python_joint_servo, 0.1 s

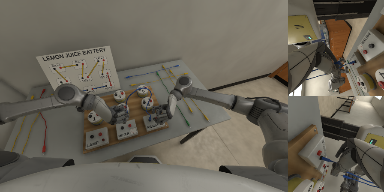R joints 44 49 -68 101 -47 75 6, 369 -35 107, -14 89 -43, -99 -15 0, 11, tips 17 31 122, 18 70 124, 7 47 80, -11 43 71. L joints 27 73 -52 134 -60 36 42, 348 89 183, 47 -71 -53, 83 55 0, 0, tips 18 -40 122, 19 -62 123, 7 -48 67, -11 -46 60. Torso joints 776. Base. Camera 128 4 615, 59 2 -81, 4 -100 0
right.servo_j([0.759, 0.860, -1.192, 1.764, -0.827, 1.301, 0.105])
right.gripper.move(0.011)
right.move_thumb(0.017, 0.031, 0.122)
right.move_index(0.018, 0.070, 0.124)
right.move_middle(0.007, 0.047, 0.080)
right.move_ring(-0.011, 0.043, 0.071)
left.servo_j([0.469, 1.271, -0.910, 2.334, -1.041, 0.636, 0.732])
left.gripper.move(0.000)
left.move_thumb(0.018, -0.040, 0.122)
left.move_index(0.019, -0.062, 0.123)
left.move_middle(0.007, -0.048, 0.067)
left.move_ring(-0.011, -0.046, 0.060)
torso.move(0.776)
base.move(0.000, 0.000, 0.000)

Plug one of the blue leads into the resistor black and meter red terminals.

right.servo_j([0.820, 0.886, -1.170, 1.798, -0.797, 1.322, 0.175])
right.move_middle(0.007, 0.047, 0.079)
left.servo_j([0.355, 1.243, -0.953, 2.334, -1.142, 0.518, 0.694])
left.move_thumb(0.017, -0.051, 0.118)
left.move_index(0.021, -0.050, 0.117)
left.move_middle(0.007, -0.048, 0.068)
